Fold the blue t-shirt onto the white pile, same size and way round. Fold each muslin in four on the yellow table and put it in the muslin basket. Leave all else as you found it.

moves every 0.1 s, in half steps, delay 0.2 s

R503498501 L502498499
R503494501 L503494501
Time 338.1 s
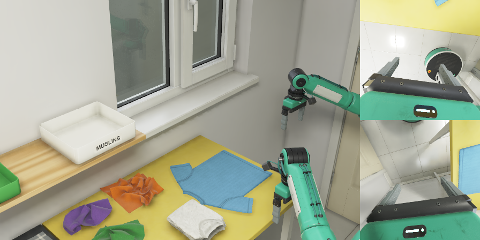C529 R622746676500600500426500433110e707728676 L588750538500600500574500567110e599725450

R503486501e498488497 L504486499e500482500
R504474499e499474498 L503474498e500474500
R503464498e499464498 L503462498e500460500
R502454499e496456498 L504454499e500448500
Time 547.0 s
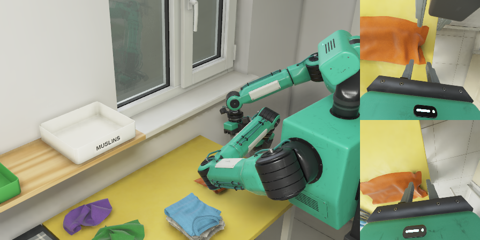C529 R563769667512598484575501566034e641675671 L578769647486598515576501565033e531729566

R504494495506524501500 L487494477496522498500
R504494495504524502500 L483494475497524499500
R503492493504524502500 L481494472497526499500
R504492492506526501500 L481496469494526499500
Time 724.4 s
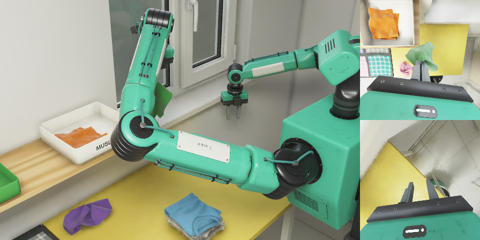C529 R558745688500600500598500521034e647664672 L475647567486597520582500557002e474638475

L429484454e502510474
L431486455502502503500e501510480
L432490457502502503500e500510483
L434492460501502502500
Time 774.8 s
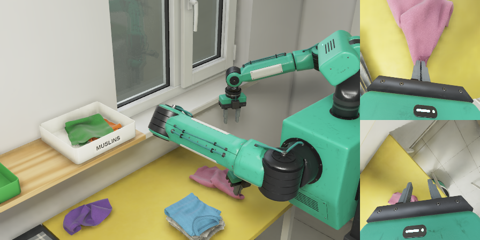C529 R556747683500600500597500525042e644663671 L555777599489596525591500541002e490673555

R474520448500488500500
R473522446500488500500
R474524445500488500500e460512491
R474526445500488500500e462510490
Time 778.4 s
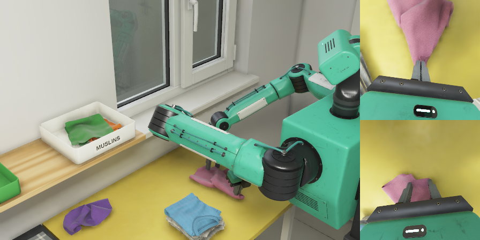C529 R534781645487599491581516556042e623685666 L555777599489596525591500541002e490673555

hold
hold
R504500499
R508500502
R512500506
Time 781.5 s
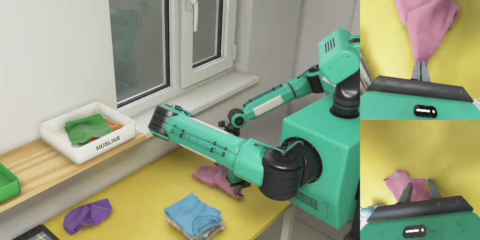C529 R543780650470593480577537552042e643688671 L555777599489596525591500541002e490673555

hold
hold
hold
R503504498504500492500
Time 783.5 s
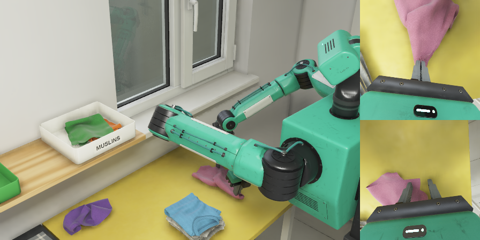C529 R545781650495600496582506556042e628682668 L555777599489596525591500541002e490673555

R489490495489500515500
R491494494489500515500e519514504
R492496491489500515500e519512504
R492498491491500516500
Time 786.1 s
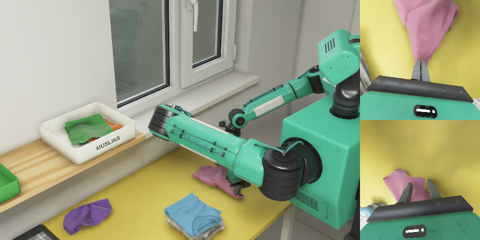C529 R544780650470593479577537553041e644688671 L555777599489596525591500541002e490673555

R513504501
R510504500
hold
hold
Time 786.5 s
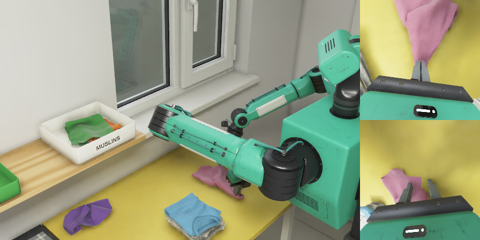C529 R546780650470593479577537553041e646688671 L555777599489596525591500541002e490673555

R506502498501500497500
R502498496502500496500
R497494495504500495500
R491490494505500494500
R490490492505500494500e469484497
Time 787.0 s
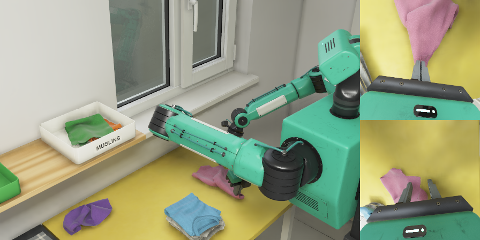C529 R547780650471594480577535553042e646688671 L555777599489596525591500541002e490673555

R487492492503502493500e468490495
R484494491502500496500
R480496489
R482498491
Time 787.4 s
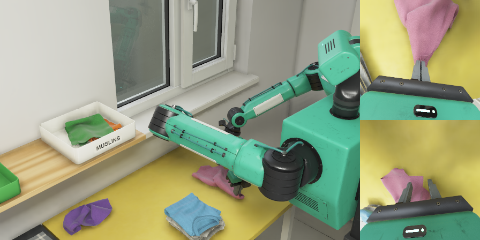C529 R544779649475595483579530553042e641685671 L555777599489596525591500541002e490673555

R482498491
R484500491
R490500492
R494504495
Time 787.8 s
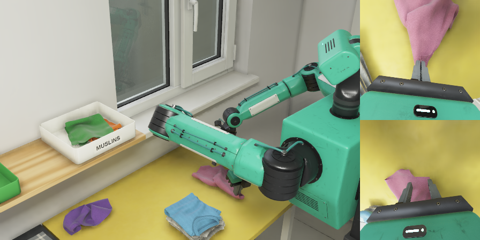C529 R540778648476596483579530554042e636686670 L555777599489596525591500541002e490673555

R497508495
R499510496
R501506497
R502502499
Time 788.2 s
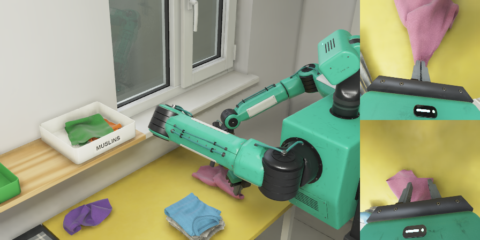C529 R538780647476596483579530554042e634687669 L555777599489596525591500541002e490673555

hold
hold
R507502500
R514502503
R522502504
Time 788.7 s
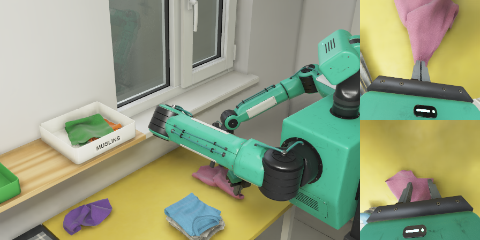C529 R538780647476596483579529554042e634687669 L555777599489596525591500541002e490673555

R525502505
R522502504501502497500e509492503
R518502505502502496500
R514502503504504492500
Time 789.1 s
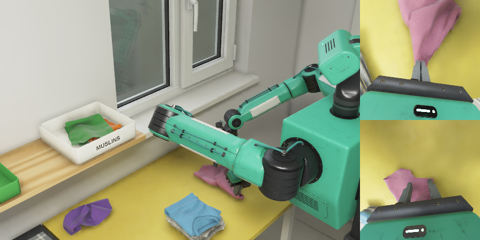C529 R542780648476596483579529554042e638687670 L555777599489596525591500541002e490673555

R511502502506506488500
R508502502508506487500
R508502502508506487500
R507502500508506487500
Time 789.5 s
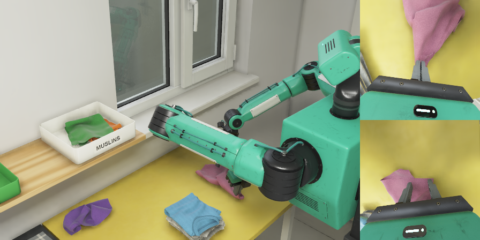C529 R545781649482598488583522552042e637684670 L555777599489596525591500541002e490673555

R506502501508506487500
R504502502506506488500
R503502501508504490500
R502502499508504490500
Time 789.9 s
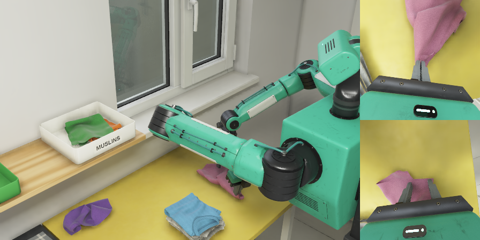C529 R546782650491599494586511549042e632682669 L555777599489596525591500541002e490673555

R503504498506504491500
R502502499504504492500
R502502499
R501502497501502497500
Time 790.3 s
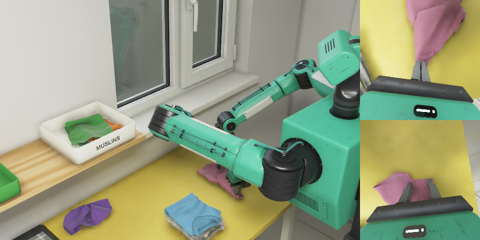C529 R547782650498600499588502547042e627682668 L555777599489596525591500541002e490673555

hold
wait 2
R502496499
R504492499
R504492499
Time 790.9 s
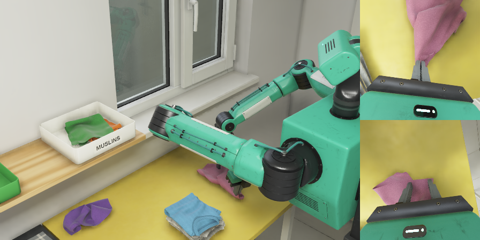C529 R547782650500600499589500545042e626681667 L555777599489596525591500541002e490673555

R502494499
hold
hold
R506496501500500500492
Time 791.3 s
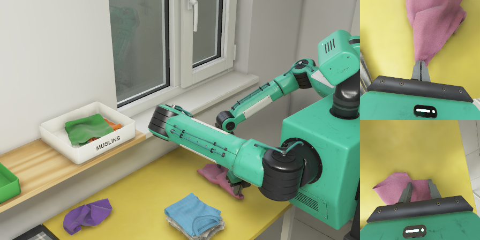C529 R547781650500600499589500545042e627681668 L555777599489596525591500541002e490673555

R511496505
R512498506
R511502505
R506506501
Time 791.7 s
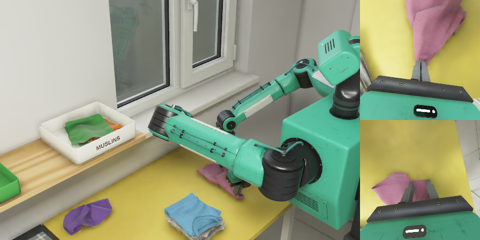C529 R548781651500600499589500546034e628681668 L555777599489596525591500541002e490673555

R502506499e491500497
R501504497e491500497
R501502497
hold
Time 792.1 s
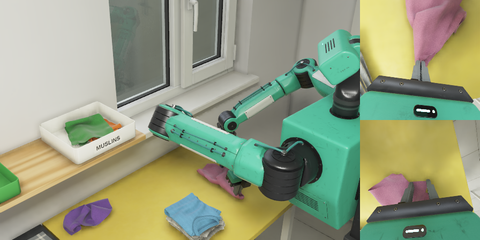C529 R549782652500600499589500546034e628681668 L555777599489596525591500541002e490673555

R502502499
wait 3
R502502499502500499497
hold
hold
R503502498500500500497
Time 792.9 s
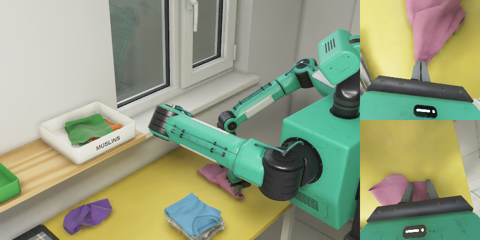C529 R549782652500600499589500546034e628681668 L555777599489596525591500541002e490673555

hold
R502502499500500500497
hold
R502502499502500499497
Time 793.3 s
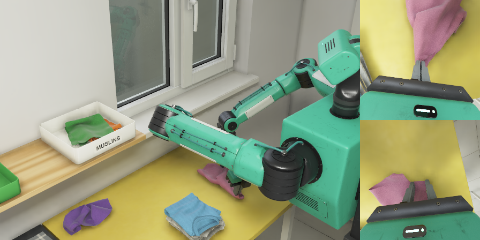C529 R549782651499600499589501546028e628681668 L555777599489596525591500541002e490673555

hold
R502502499500500500497
hold
R503502498502500499497
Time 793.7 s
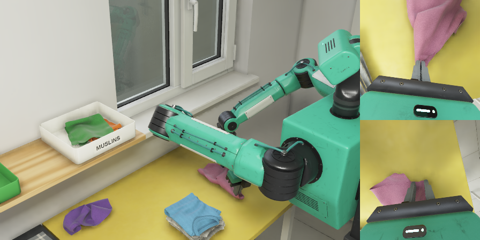C529 R549782651500600500589500546022e628681668 L555777599489596525591500541002e490673555

hold
R502502499500500500497
hold
R503502498499500498497
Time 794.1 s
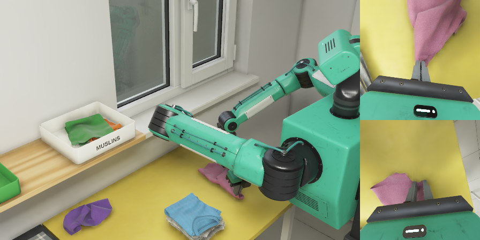C529 R549782651499600500589500546016e628680668 L555777599489596525591500541002e490673555

hold
R502502499502500499497
hold
R502502499500500500497
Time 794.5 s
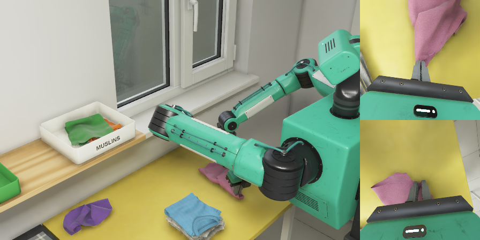C529 R549782651500600499589501546011e628681668 L555777599489596525591500541002e490673555

hold
hold
hold
hold
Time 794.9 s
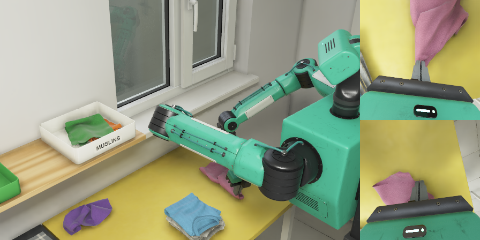C529 R549782651499600499589501546001e628681668 L555777599489596525591500541002e490673555

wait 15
R502494499502504499500 L499494498498506501500
R502486499502506499500 L499490498496512501500
R502480499500508500500 L499486498496514501500
R502478499500510500500 L497484499496516501500
R502476499500510500500 L497484499494518502500
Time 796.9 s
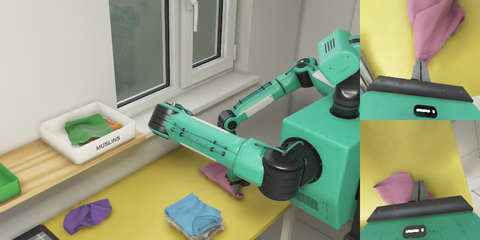C529 R549781652500600500590500543001e629680668 L555776599490597523593502535002e490672555

R500474500500510500500 L496484501494520502500
R500472500500510500500 L496482501492520503500
R500474500502510499500 L493482500492520503500
R501472502502512499500 L494480502491522501500
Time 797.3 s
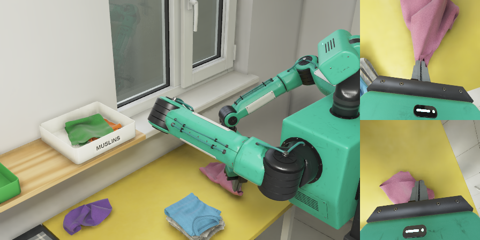C529 R549776652500600499593501536001e630678669 L554773600492598521598504522002e490666554

R500470500500512500500e500482500 L492478503491524501500e503468498
R500470500500514500500 L492476503491526501500e506466498
R501470502500514500500 L491476501492526503500
R499470503500512500500 L489476502494526502500
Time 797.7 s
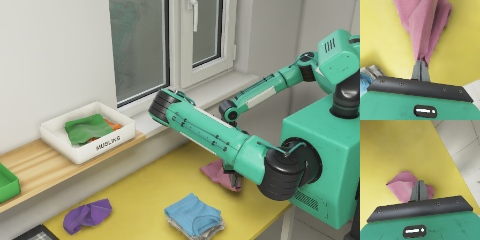C529 R549770652500600500596500527001e631674669 L552768601493599516600506504002e491660554

R499468503500512500500 L489474505494528502500
R499468503500514500500 L486474505493528500500
R499466506500514500500 L485470506494528499500
R497466507500512500500 L483468507496530501500
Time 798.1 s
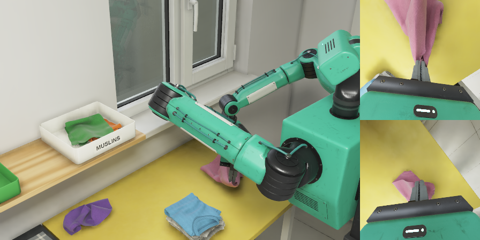C529 R549763653500600500598500518001e633671669 L550763602495599512598507483002e492654553

R497468507500512500500e499482498 L481470508496532501500
R498468508500514500500 L478468510496532501500
R498466508500514500500 L478466510496532501500
R498466508499514498500 L478466510494532499500
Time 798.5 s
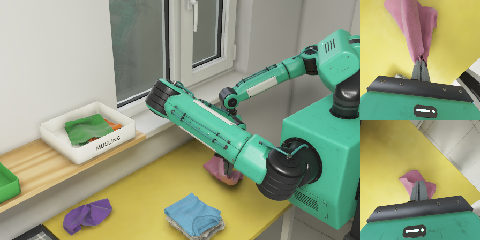C529 R548756655499600500600501507001e634667670 L546756604498600509592506460002e490649549

R498466511502514499500 L475466513493532500500e495486486
R496466512502514499500 L473466514494534502500
R498466511500514500500 L476464514496534501500
R497468509500516500500 L476466514496534501500
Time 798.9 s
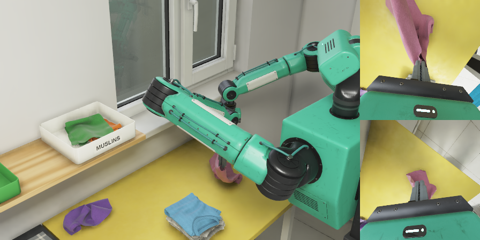C529 R548749658500600500600500497001e635663669 L540749607499600505579503439002e488646545

R497468509500516500500 L474468515496534501500
R497468509500514500500e498484497 L474468515496534501500
R497468509500514500500e498482497 L474468515496534501500
R497466509500516500500 L477466516498534501500
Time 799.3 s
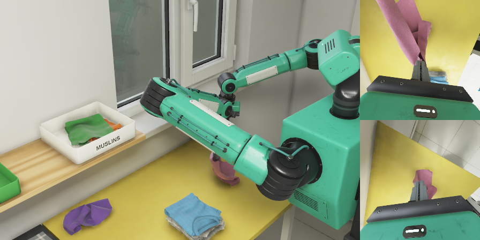C529 R547743661500600500599500485001e636661669 L534742611500600501560501420002e486645542

R497466509500516500500 L477468516500534500500
R498468508500516500500 L475470517500534500500
R498468508500516500500 L474468518500534500500
R500470510502516499500 L476468519500532500500e502496499
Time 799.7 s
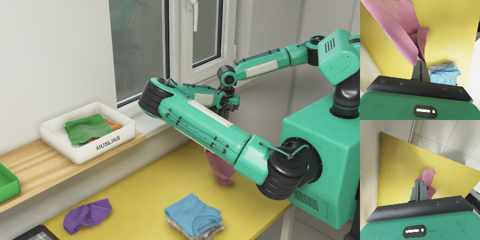C529 R546736663500600499596500474001e636657669 L529735615500600500537500407002e485645540

R498470511502516499500 L476470519501532502500
R497470509500514500500 L476470519501534502500
R498470508500514500500e495486496 L475472520500534500500
R497472509500514500500e497484495 L473474521500532500500
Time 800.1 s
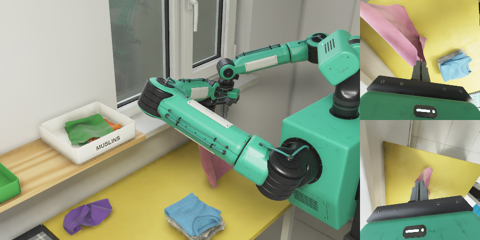C529 R546729666500600500592500462001e637654668 L523728619500600500513501401002e485644539

R496472508501514502500 L475474520500530500500
R496476508500514500500 L476476519500530500500
R496476508500514500500 L478478520500530500500
R496480508500514500500 L478480520500530500500
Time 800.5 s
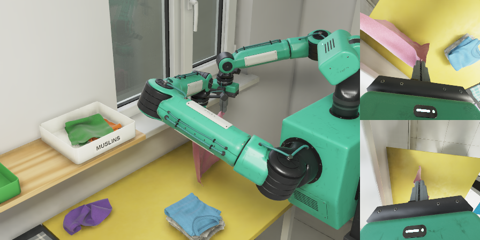C529 R545724668500600500588500452001e637651668 L518723624500600500488500401002e485645539

R496480508500514500500 L478480520501530502500
R494482509500514500500 L478482520501528502500e507504514
R494482509500514500500 L478484520500526500500e509504516
R494484509500512500500 L478484520500526500500
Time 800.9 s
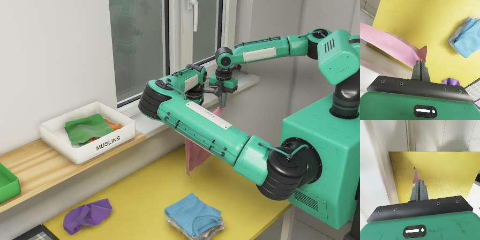C529 R543719671500600500582500443001e636649667 L512719629500600500466501406002e485647541

R494486509500512500500 L478486520500526500500
R493488507502512499500 L479486519501524502500
R493488507503510501500 L481488518501524502500
R493488507501510502500 L481488518500522500500
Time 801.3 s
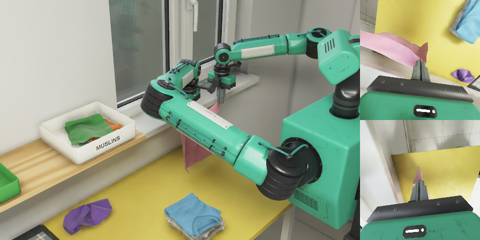C529 R542717673500600499576500436001e635648666 L507716634501600500448500414002e486647543

R493488507500510500500 L482490517500520500500
R493490507500510500500 L484492516500520500500
R495492506500508500500 L483492514500518500500
R495492506500508500500 L485492513501516502500
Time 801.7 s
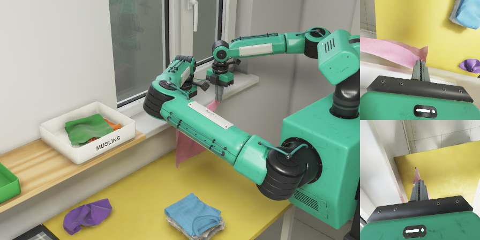C529 R540714675500600500571500430001e633648666 L503714639500600500435500424002e488649546

R496492505500508500500 L486492512501514502500e512502518
R498496501 L492494506500510500500
hold
hold
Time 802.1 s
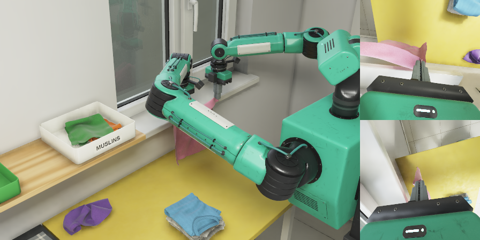C529 R539713677500600500567500426001e631648665 L500712642500600500427500432002e489650549

hold
hold
hold
hold
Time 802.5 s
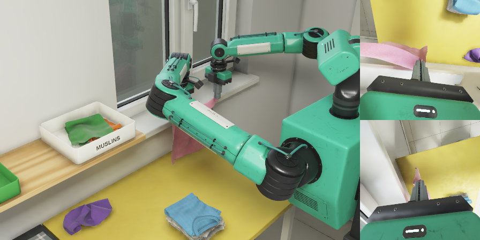C529 R539713677500600500567500426001e631648665 L500712642500600500426500433002e490650549

hold
hold
hold
hold
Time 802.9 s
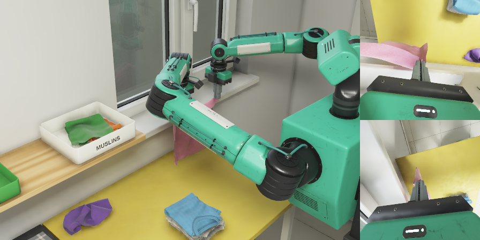C529 R539713677500600500567500426001e631648665 L500712642500600500426500433002e490650549

hold
hold
hold
hold
